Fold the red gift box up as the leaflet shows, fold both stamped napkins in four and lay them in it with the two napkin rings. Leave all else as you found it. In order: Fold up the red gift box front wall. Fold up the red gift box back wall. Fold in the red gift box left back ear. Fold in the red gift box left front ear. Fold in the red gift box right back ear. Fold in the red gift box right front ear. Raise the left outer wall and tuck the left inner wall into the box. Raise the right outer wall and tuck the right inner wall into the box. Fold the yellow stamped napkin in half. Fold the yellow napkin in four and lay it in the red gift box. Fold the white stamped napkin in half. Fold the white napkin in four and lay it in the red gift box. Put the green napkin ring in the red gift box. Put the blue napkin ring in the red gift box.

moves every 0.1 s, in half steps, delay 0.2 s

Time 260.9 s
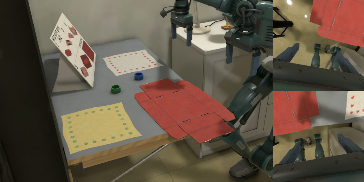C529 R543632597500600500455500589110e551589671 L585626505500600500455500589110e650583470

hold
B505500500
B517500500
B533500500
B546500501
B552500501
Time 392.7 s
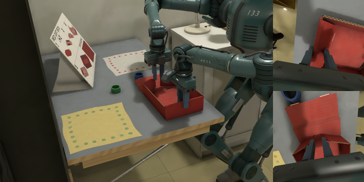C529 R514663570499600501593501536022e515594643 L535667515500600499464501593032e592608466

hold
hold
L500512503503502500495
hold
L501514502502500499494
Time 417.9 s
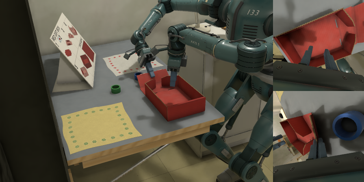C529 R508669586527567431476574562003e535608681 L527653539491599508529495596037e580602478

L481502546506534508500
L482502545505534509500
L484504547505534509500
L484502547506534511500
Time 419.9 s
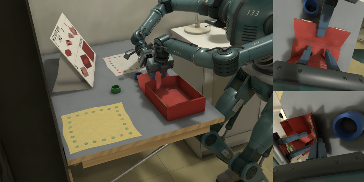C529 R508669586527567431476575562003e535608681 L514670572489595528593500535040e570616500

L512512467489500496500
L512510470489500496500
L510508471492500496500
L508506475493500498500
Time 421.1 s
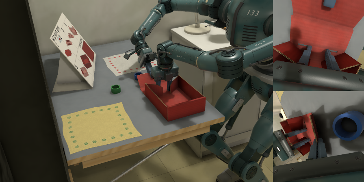C529 R508669586528567431476575562003e535609681 L519676560494599515593500536040e571615495

hold
hold
R500498500503500500500 L500504500
R502494499504500502500 L500506500
R502490499507500502500
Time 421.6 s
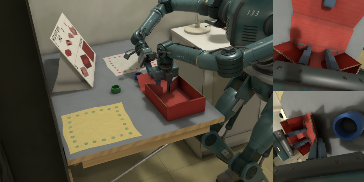C529 R508669586528567431476575562003e535609681 L519676560494599515593500536040e571615495

R503486497508502504500
R505482496511502504500
R505480493511500504500
R504478492511500504500
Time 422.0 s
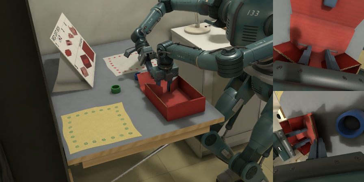C529 R509667585526571434475571566003e534607681 L519676560494599515593500536040e571615495

R504480489510498502500
R504480489510498502500
R506480488508498504500
R504480486508500504500e487484487
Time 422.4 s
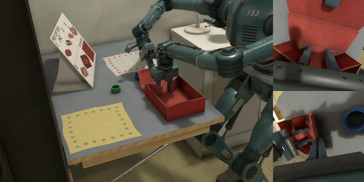C529 R509662584523577440473564572003e533605679 L519676560494599515593500536040e571615495

R504482486508500504500
R506482485509500505500
R506484485509500505500
R506484485508500504500
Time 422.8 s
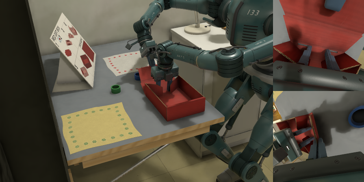C529 R510658581521582446471557577003e530602677 L519676560494599515593500536040e571614495

R506486482508500504500
R506486482508498504500
R507488484507498502500
R506492488504500502500
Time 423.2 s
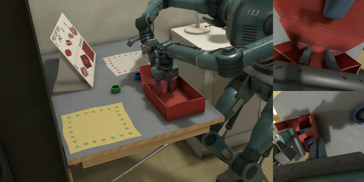C529 R512655578518587453469550581003e527600672 L519676560494599515593500536040e571614495

R504494492503500500500
hold
R502498496
hold
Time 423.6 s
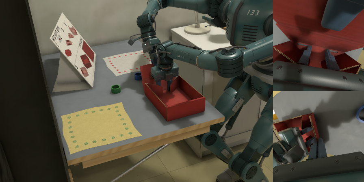C529 R512654576517589457469546583003e526599670 L519676560494599515593500536040e571614495

hold
R500500500499498498510
R501500502497498500500
R501500504496500498500
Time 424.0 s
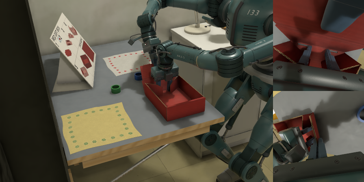C529 R512654576517589457469546583003e526599670 L519676560494599515593500536040e571614495

R498500507495500497505
R494498512492500496500
R493494516490500498500
R491490520489500496500
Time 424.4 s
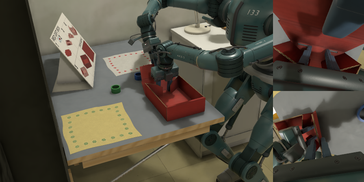C529 R512653577518587454469549581018e528600673 L519676560494599515593500536040e571615495

R489486524488500494500
R489482527485500494500
R488480530485500494503
R487486531484500493500
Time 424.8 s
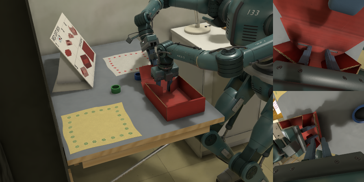C529 R511651582521582447470557577018e532601679 L519676560494599515593500536040e571615495

R487494531481500492504
R487506529478500492500
R490514523479500494500
R493514516485502494500
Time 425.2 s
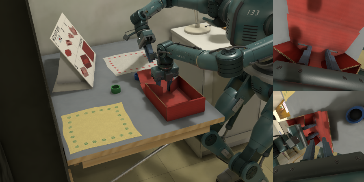C529 R508648587524574438473567569022e537602683 L519676560494599515593500536040e571615495

R496510511491500495500
R497506505
hold
hold
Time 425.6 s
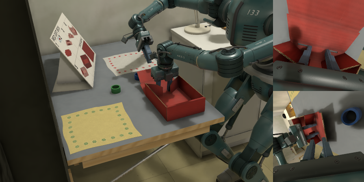C529 R507651592528565429477576560022e540604686 L519676560494599515593500536040e571615495

R500506500
R502514499500500500503
R502524496
R502532493
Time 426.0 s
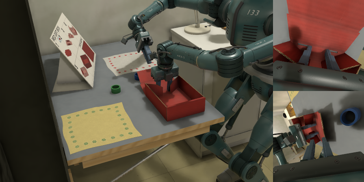C529 R507652592528565429477576560022e540604686 L519676560494599515593500536040e571615495

R504534486
R506530479503500500500
R510528477504500502500
R508524478504500502500
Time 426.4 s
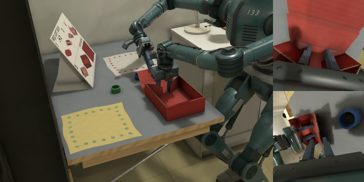C529 R508659589528565429477576561025e538606684 L519676560494599515593500536040e571615495

R506518482
R504512489504500502475
R503504495508500504500
R503498495514500504500e491486492 Le500504500
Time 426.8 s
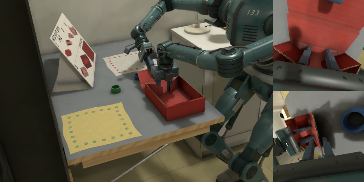C529 R509663585527567431476574563024e535607682 L519676560494599515593500536040e571615495

R501496494518500506500
R501494494516500507500
R499496496516500507500
R501496494518500506500
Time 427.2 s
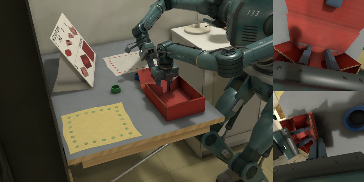C529 R510662584524575438473566570003e534604680 L519676560494599515593500536040e571615495

R501496494519500508500
R501496494516500507500
R501496494516500507500
R501496494516500507500
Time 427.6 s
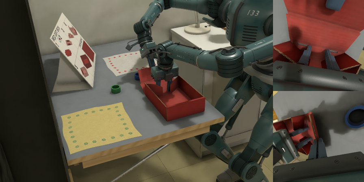C529 R510661583520584450470554579002e531602677 L519676560494599515593501536040e571615495

hold
R500502500504500502500
R498502501501500502500
L500504500
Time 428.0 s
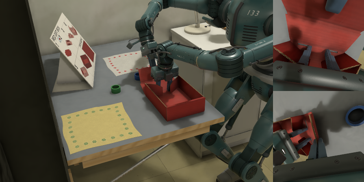C529 R510660582518588456469547582002e529601674 L519676560494599515593501536040e571615495

L500500500
L500498503
L496494508503500500500
L496492514506500501500
L494490515507500502500
L494490518508500504500
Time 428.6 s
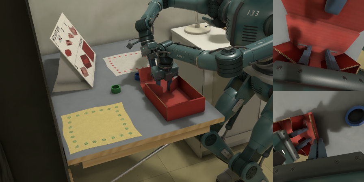C529 R510660582517588456469547582002e529601674 L519675560494599516593500536040e571615496

L492490519508500504500
L494490518508500504500
L492488519511500504500
L492488519514500504500
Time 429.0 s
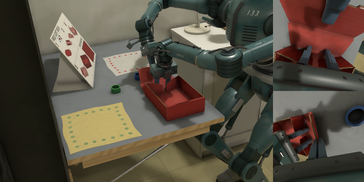C529 R510660582517588456469547582002e529601674 L517673565491597522593500536040e571615496

L493488516512500506500
L494490515511500504500
L496492511508500504500
L496496508
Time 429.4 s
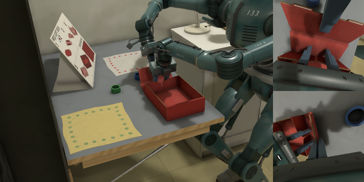C529 R510660582517588456469547582002e529601674 L515670568488595530593500536040e572617496

L498498504503500500500
hold
hold
hold
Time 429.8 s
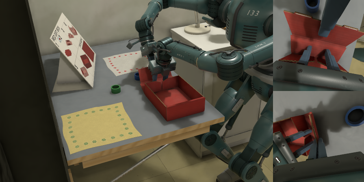C529 R510660582517588456469547582002e529601674 L515669570487593534593500536040e572617495

L502494499
L502486496
L505472491
L509460485
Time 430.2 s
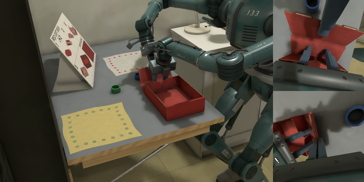C529 R510660582517588456469547583002e529601674 L515668569487593534593500536040e572617495

L511450476
L514450463500500500496e514470463
L522468444e524480450
L528490426500500500495e536494437
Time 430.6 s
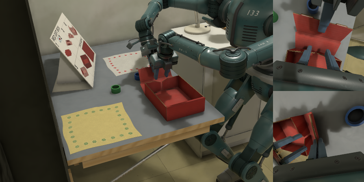C529 R510660582517588456469547582002e529601674 L518658564487593534593500536039e574612489

L530512419
L528526420499500498500
L528536423
L526540425499500498496
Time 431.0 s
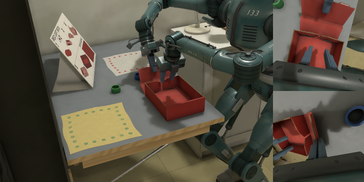C529 R510660582517588456469547583002e529600674 L524659548487593534593500536034e583613476

L525542429499500498500
L521540437497500500500
L516538453
L512536467e523510484
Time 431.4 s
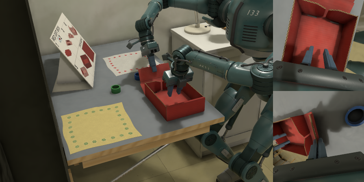C529 R510660582517588456469547583002e529600674 L529667534487594533593500536030e591616468

L508530481e514508491
L504522489e507508497
L501518494e502502499
L500512497e500502500
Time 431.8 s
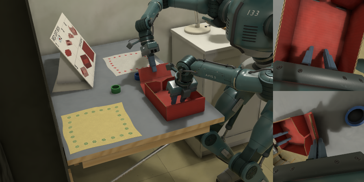C529 R510660582517588456469547583002e529600674 L531674528487594532593500536030e597619464

L500508500
hold
hold
R500502500498500501510
R500502500497500500507
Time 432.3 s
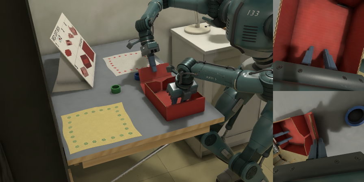C529 R510660582517588456469547583002e529601674 L531675527487594532593501536030e597619464

R500502503493500498500
R499500506490502498500
R499498508486502496505
R499498508485500494500
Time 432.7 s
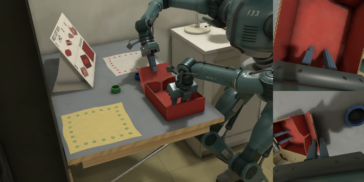C529 R511661583518586453469550581009e530602676 L531675527487594532593500536030e597619464

R494496512481500492500
R493494516478500492500
R491492520475502492500
R490490523475502492500
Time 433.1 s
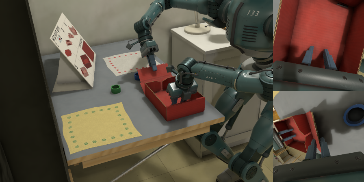C529 R510660585522579442472562574014e535604681 L531675527487594532593500536030e597619464

R487490529477500490500
R487490531480500491500
R490496523485500494500
R496502511492500496500e508510504
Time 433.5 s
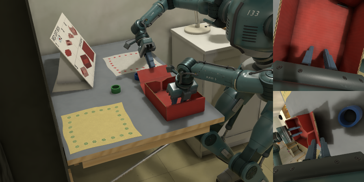C529 R508658591526566429477575562014e540605686 L531675527487594532593500536030e597619464

R498506507496500498500e506516501
R498506504496498498500e506522501
R498506504496498498500e507530502 Le498500501
R498508507496500498500e510534502
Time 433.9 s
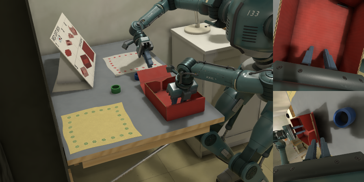C529 R507658594528560425479580557014e541608687 L531675527487594532593500536030e597619464

R496510508495500497500e514540504
R496512508493500498500e513548500
R495516509494502499500e518554501
R495516509496502498500e517548499
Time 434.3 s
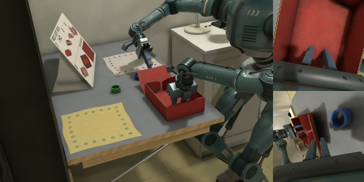C529 R506659595530558424480582554014e543614688 L531675527487594532593500536030e597619464

R496518508495502497500e515544496
R500520497e509532495
R504522486497500500500
R508520478
